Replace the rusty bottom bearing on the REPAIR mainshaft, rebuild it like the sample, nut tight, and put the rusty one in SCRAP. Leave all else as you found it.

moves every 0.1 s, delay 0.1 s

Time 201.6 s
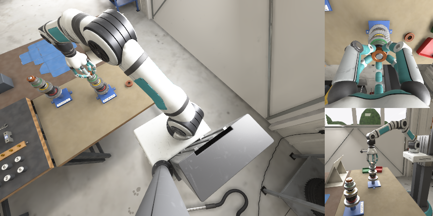C568 R387648371500600500595500469038t500474646i525492647m516522646r484522647l475493646e470553321

R502500500500479500500t500499499i501500499m500501499r500501499l499500499
R502500500500467500500t500494499i505498499m503504499r498504499l495498499
R502499499500456500500t500491501i508497500m506507500r496507500l492497500
R501499499500449500500i507497501m505506501l491497501
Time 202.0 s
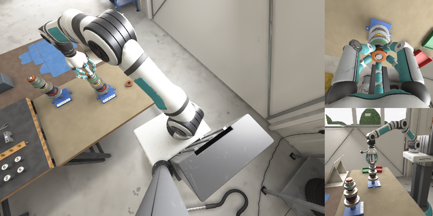C568 R387648371500600500600500498040t500473645i527492646m516523645r483523646l474492645e470553321

R501499499500447500500i504498501m502503501r498504501l495498501
R502499500500447501500
R502499500500447501500
R502499500500447500500
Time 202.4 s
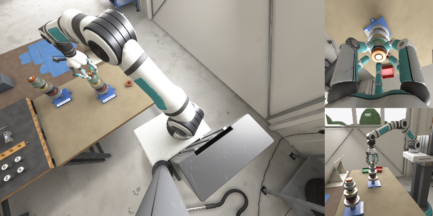C568 R387648371500600500566500575054t500465646i533489646m520528646r479528647l466489646e470553321

R501499499501447500500
R501499499500448500500
R502498499500448500500
R502499500500447500500
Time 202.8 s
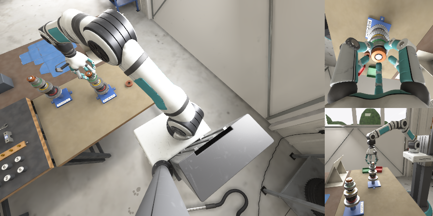C568 R387648371500600500503500600054t500465646i533489646m520528646r479528647l466489646e470553321

R502499500500447500500
R501499500500447500500
R501498500500447500500
R501498500500447500500
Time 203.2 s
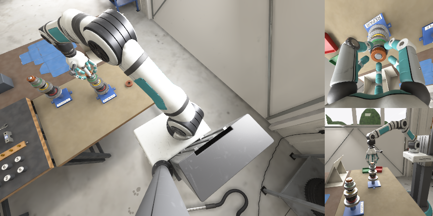C568 R387648371500600500424500565054t500465646i533489646m520528646r479528647l466489646e470553321

R502499499500447500500
R502499499500448500500
R502499500501448500500
R501499500501447500500
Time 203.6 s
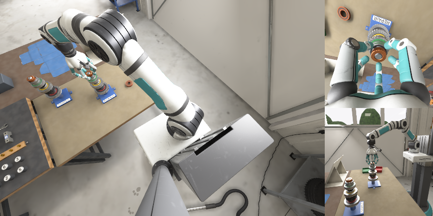C568 R387648371500600500400500502054t500465646i533489646m520528646r479528647l466489646e470553321

R501499499500447500500
R501498499500447500500
R502498500500447500500
R502499500500447500500
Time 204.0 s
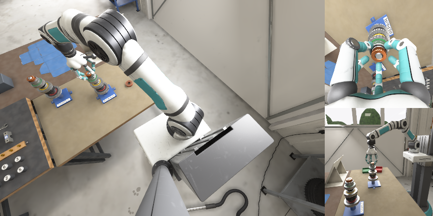C568 R387648371500600500436500423054t500465646i533489646m520528646r479528647l466489646e470553321

R502499500500447500500
R501499499500448500500
R501498499500448500500t500503500i498501500m499498500r502497500l502501500
R502499500500447500500t500506500i494502500m497495500r504494500l505502500
